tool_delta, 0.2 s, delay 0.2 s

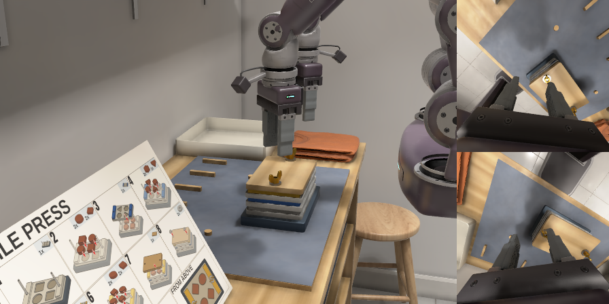R 172 341 1333, -1 100 0, 36 0 -93, 53. L 93 340 1079, 0 100 1, -38 -1 93, 53. Base. Camera 548, 0 31 95, 100 1 0

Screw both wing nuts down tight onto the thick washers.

R515488485500501500500 L508483485501500500500 B500500500
